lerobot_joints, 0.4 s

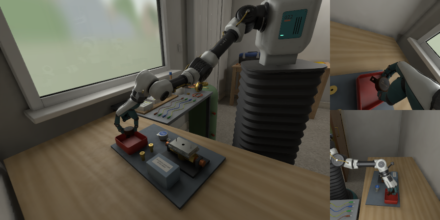R joints 32 38 53 2 -67 55, 476 -664 90, 0 0 -100, 32 -95 0, 36, tips 15 20 124, 24 72 125, 7 71 125, -10 43 56, -22 41 51. Torso joints 395. Base. Camera 962 -325 412, -87 -30 -40, -29 95 -8
{"j1.pos": 32.1, "j2.pos": 38.4, "j3.pos": 52.6, "j4.pos": 2.0, "j5.pos": -67.4, "j6.pos": 55.4, "grip.pos": 38, "thumb_x.pos": 15.1, "thumb_y.pos": 20.3, "thumb_z.pos": 124.1, "index_x.pos": 24.1, "index_y.pos": 71.6, "index_z.pos": 125.2, "middle_x.pos": 6.5, "middle_y.pos": 71.2, "middle_z.pos": 125.2, "ring_x.pos": -10.1, "ring_y.pos": 43.4, "ring_z.pos": 55.7, "little_x.pos": -21.8, "little_y.pos": 41.4, "little_z.pos": 51.0, "t1.pos": 394.6, "forward.pos": 0.0, "left.pos": 0.0, "turn_left.pos": 0.0}

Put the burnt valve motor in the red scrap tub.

{"j1.pos": 33.5, "j2.pos": 36.0, "j3.pos": 45.7, "j4.pos": -1.0, "j5.pos": -61.9, "j6.pos": 56.8, "grip.pos": 23, "thumb_x.pos": 16.9, "thumb_y.pos": 41.0, "thumb_z.pos": 119.3, "index_x.pos": 22.7, "index_y.pos": 61.1, "index_z.pos": 123.0, "middle_x.pos": 6.3, "middle_y.pos": 60.8, "middle_z.pos": 122.0, "ring_x.pos": -10.2, "ring_y.pos": 43.7, "ring_z.pos": 55.5, "little_x.pos": -21.1, "little_y.pos": 40.5, "little_z.pos": 51.6, "t1.pos": 394.6, "forward.pos": 0.1, "left.pos": -0.1, "turn_left.pos": 0.0}
